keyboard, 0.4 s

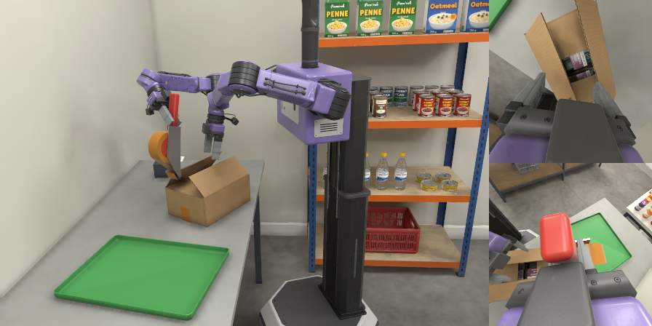R -267 370 1453, 48 62 -62, -59 -30 -75, 26. L -155 533 1571, -19 98 -10, -37 2 93, 94. Base. Camera 777, -2 35 94, 100 4 0

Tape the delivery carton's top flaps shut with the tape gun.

R> a8 f58 s13 i6 q1 l2 x26 L> a6 f62 w13 q3 j1
